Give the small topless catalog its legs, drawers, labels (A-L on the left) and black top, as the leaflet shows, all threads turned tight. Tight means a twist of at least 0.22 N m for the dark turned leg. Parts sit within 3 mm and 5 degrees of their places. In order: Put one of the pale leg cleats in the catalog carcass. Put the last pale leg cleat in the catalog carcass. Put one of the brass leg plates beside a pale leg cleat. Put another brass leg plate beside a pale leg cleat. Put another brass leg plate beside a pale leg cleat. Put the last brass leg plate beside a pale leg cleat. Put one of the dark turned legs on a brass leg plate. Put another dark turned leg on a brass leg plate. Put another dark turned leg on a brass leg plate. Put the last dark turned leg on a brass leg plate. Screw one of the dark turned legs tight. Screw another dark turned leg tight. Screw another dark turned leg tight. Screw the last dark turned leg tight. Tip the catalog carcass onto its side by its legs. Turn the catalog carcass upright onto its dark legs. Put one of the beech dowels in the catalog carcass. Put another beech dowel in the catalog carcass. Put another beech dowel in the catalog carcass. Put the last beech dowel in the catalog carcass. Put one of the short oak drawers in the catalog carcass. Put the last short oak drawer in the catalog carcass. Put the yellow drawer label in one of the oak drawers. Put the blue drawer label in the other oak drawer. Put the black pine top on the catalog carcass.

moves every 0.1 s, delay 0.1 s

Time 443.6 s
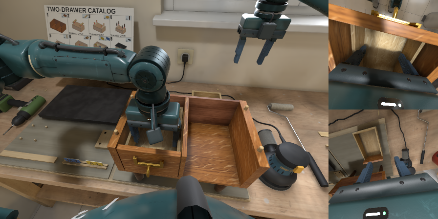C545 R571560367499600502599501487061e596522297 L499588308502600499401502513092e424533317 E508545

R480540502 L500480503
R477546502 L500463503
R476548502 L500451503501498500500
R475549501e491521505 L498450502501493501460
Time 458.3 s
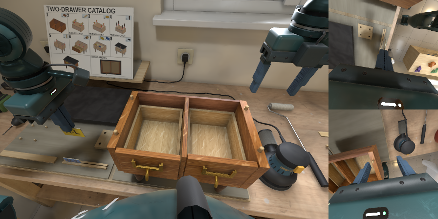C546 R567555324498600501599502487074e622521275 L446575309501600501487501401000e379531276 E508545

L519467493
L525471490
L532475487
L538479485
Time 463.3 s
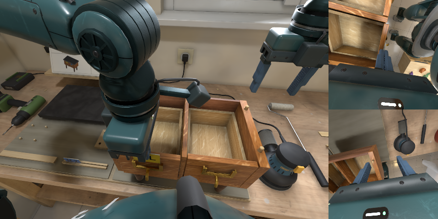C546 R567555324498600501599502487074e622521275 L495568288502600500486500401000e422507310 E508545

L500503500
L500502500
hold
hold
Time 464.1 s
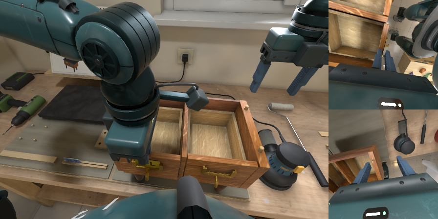C546 R567555324498600501599502487074e622521275 L495570288502600500486500401014e423508310 E508545

hold
L500499500
L500498500
hold
hold
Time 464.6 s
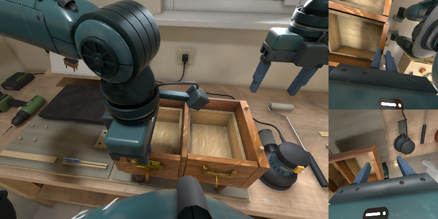C546 R567555324498600501599502487074e622521275 L495569288502600500486500401015e423508310 E508545

hold
L500500502500499500508
L501500504
L501500505500500500500
L501501504
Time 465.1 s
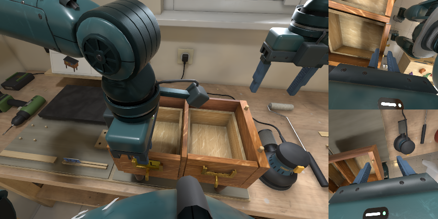C546 R567555324498600501599502487074e622521275 L496569289502600500487500401023e422508310 E508545

L500505502
L500508501e501500500
L500506502
L501503504
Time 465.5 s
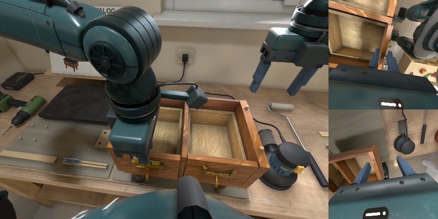C546 R567555324498600501599502487074e622521275 L496571290502600500486500401023e422508310 E508545

L501501505
L501500505
L500500505
L500500504
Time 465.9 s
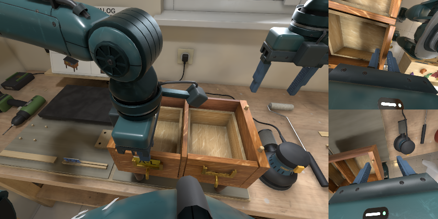C546 R567555324498600501599502487074e622521276 L496571292502600500486500401023e422509310 E508545

L500500503
hold
L500500499
L500499497
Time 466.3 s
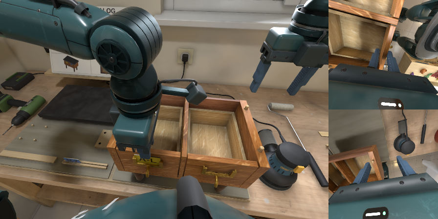C546 R567555324498600501599502487074e622521276 L496571293502600500486500401023e422509310 E508545

L500499497
hold
hold
hold
L500491500
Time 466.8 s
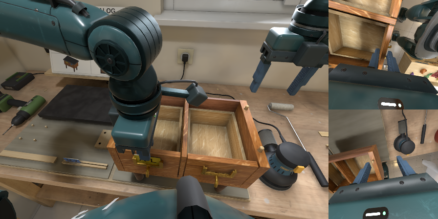C546 R567555324498600501599502487074e622521275 L496571292502600500486500401023e422509310 E508545

L499481500
L497470500
L494466501
L487470504
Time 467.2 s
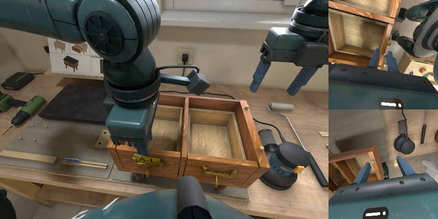C546 R567555324498600501599502487074e622521275 L496566292502600500486500401023e421506308 E508545

L479480506
L472492508e470505486
L466502510e466511484
L461512512
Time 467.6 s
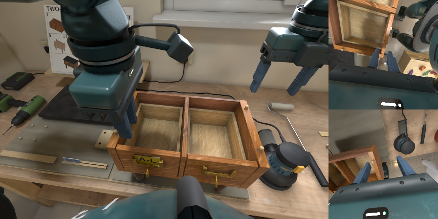C546 R567555324498600501599502487074e622521275 L487555294502600500486501401023e412506303 E508545

L456519513500500501500
L453524514
L453527514
L453528513
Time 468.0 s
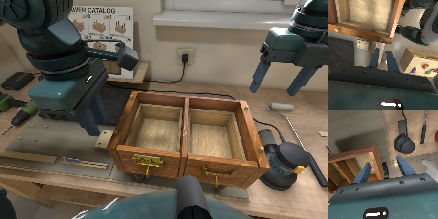C546 R567555324498600501599502487074e622521275 L469562300502600500486501401023e394517294 E508545

L453527513
L453528514
L454529514
L457531513
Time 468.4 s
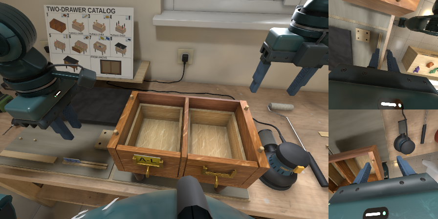C546 R567555324498600501599502487074e622521275 L452572305502600501486501401023e379530277 E508545

L461534512501499501500
L468537510
L474540508
L481544506
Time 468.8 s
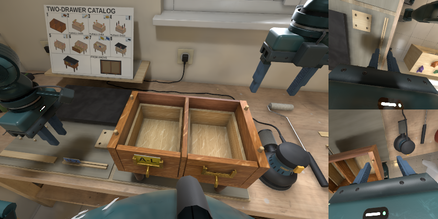C546 R567555324498600501599502487074e622521275 L432588310501600501487501401023e374537262 E508545

L488546504
L494544502
L498539501
L500526500500500500500
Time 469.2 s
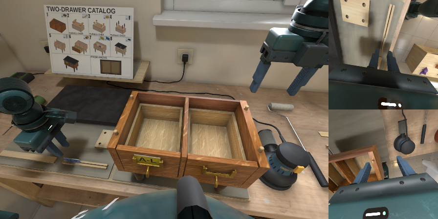C546 R567555324498600501599502487074e622521275 L427607312501600501487501401023e373539260 E508545

L501513500
L501505500
hold
L500500500
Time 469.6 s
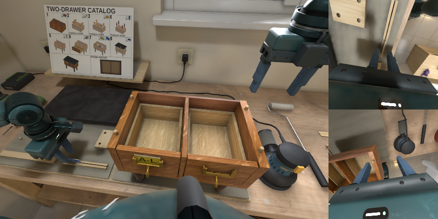C546 R567555324498600501599502487074e622521275 L427615312501600501487501401023e373540262 E508545

L500500500
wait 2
L500506500
L500510500
L500511500
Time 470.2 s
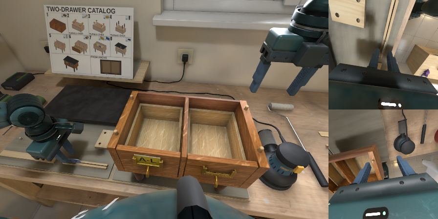C546 R567555324498600501599502487074e622521276 L427616312501600501487501401023e373540262 E508545

L500508500
L500505500
hold
hold
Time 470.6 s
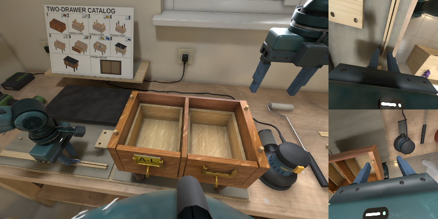C546 R567555324498600501599502487074e622521275 L427620312501600501487501401023e374541263 E508545

L500500500500500500478
hold
hold
hold
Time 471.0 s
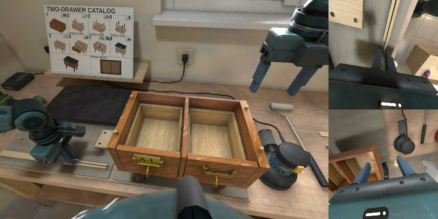C546 R567555324498600501599502487074e622521275 L427620312501600501487501401007e374541263 E508545

hold
hold
hold
hold
L500491500
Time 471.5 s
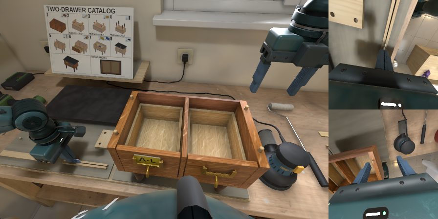C546 R567555324498600501599502487074e622521275 L427620312501600501487501401000e374541263 E508545

L500480500
L500466500
L500454500
L500447500
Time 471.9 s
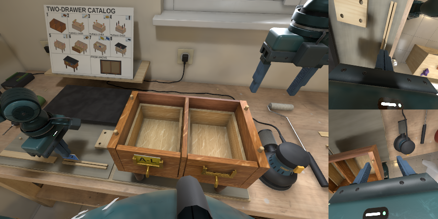C546 R567555324498600501599502487074e622521275 L427609312501600501487501401000e373540261 E508545

L500445500
L500445500
L500445500
L502447500
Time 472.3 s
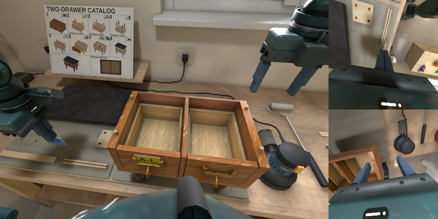C546 R567555324498600501599502487074e622521275 L426586312501600502487502401000e373538258 E508545

L505451499
L510458498
L517465496
L525471494e509486524
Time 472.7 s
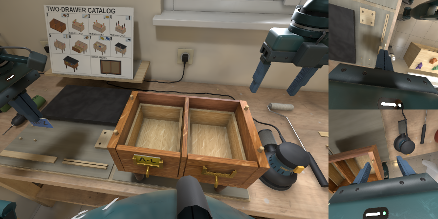C546 R567555324498600501599502487074e622521275 L429566311501600501487502401000e374535263 E508545

L532476492
L539481490
L545486488
L550490487
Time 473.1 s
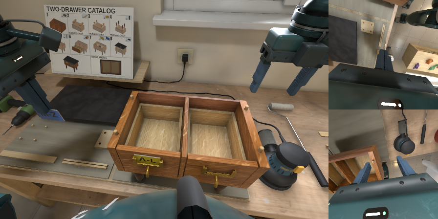C546 R567555324499600501599502487074e622521276 L444557307500600501487501401000e379529275 E508545

L553493486e531476539
L554494485e537475539
L554494485500500500500e542474537
L554494486e546475534
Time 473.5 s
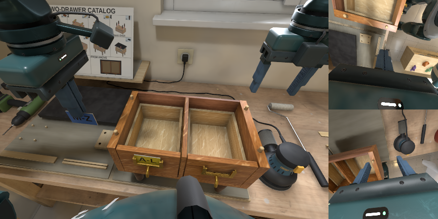C546 R567555324499600501599502487074e622521275 L466554301500600501487501401000e391519292 E508545

L554494487e549476529
L554494487e552477525
R500500500 L554495486e554478520
L554494486e556480515
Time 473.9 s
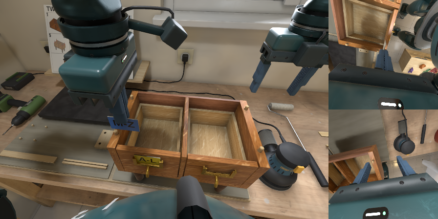C546 R567555324499600501599502487074e622521275 L489551295500600501487501401000e413508305 E508545

L554495486e556483510
L554496487e556485505
L553498487e554488502
L549503488e550493500
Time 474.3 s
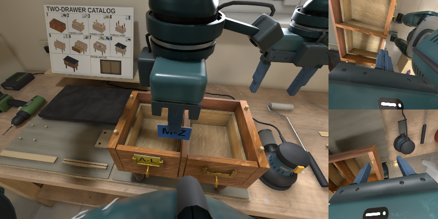C546 R567555324499600501599502487074e622521275 L512549289500600500487500401000e437500310 E508545

L543510490e544498499
L535518492e536503499
L527525494e529508501
L518530496e520511503
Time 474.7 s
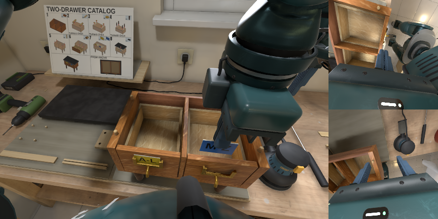C546 R567556324498600501599502487074e622521275 L529554285500600500487500401000e457499310 E508545

L510530498e512512504
L504522499e506509503
L501512500e502505502
L500504500
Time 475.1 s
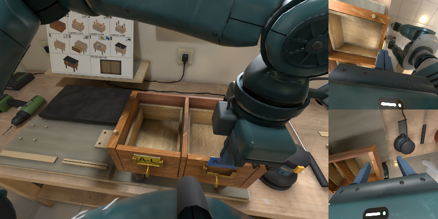C546 R567555324498600501599502487074e622521275 L533565283501600500487500401000e463503311 E508545

L500501500
hold
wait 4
L500502501499500500500
L500504502
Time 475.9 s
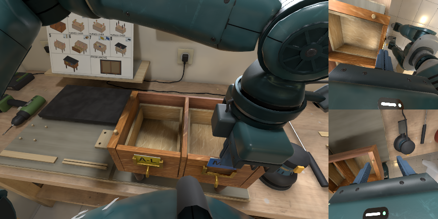C546 R567555324498600501599502487074e622521275 L533566284501600500487500401000e463504312 E508545

L500505502
L500505501
L500505500
L500505500
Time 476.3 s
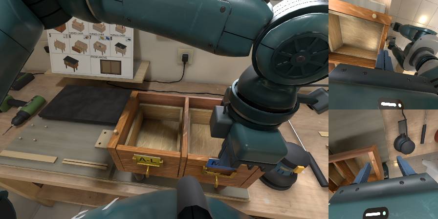C546 R567555324498600501599502487074e622521275 L533568284501600499487499401000e463505312 E508545

L500504500
L500503500
hold
hold
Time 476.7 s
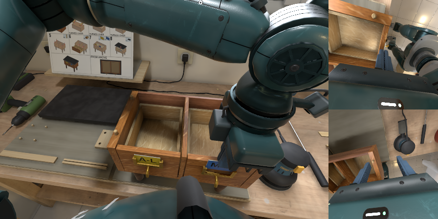C546 R567555324498600501599502487074e622521275 L533569284501600499487499401000e463506313 E508545

hold
L500500500500500501514
hold
hold
hold
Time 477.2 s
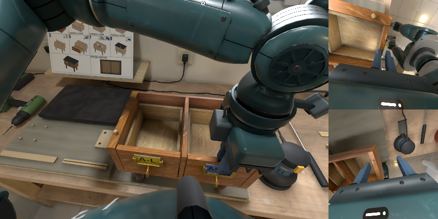C546 R567555324498600501599502487074e622521275 L533569284500600499487499401015e464506313 E508545

hold
L500499500
L500498500
hold
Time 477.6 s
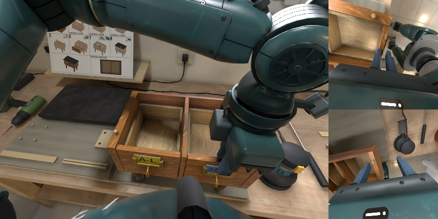C546 R567555324498600501599502487074e622521275 L533569284500600499487499401015e464506312 E508545

hold
hold
L500490500
L500481500
L500479500
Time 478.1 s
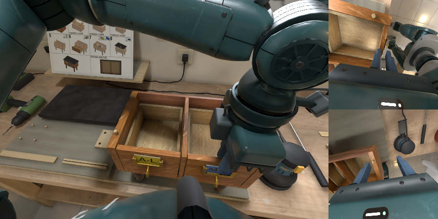C546 R567555324498600501599502487074e622521275 L533567284500600499487499401015e463505312 E508545

L500483500
L500489500
hold
hold
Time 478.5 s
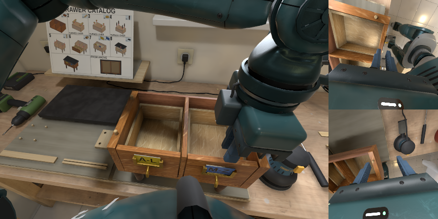C546 R567555324498600501599502487074e622521275 L533560284500600499487499401015e463502311 E508545

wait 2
B500503500
B500508500
B500513500
B500516500
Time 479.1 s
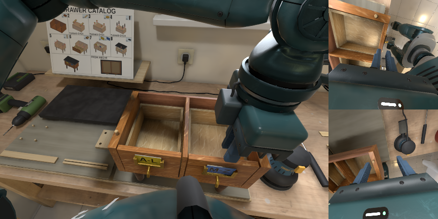C546 R567555324498600501599502487074e621521276 L533560284500600499487499401015e462502311 E508545

B500520500
B500523500
B500527500
B501529500
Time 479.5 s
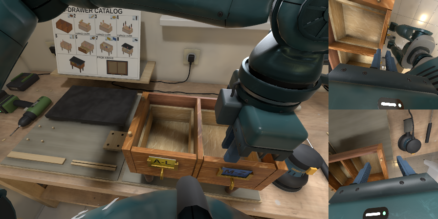C546 R567555324498600501599502487074e622521275 L533560284500600499487499401015e462502311 E508545

B501532500
B501534500
B500536500
B500538500
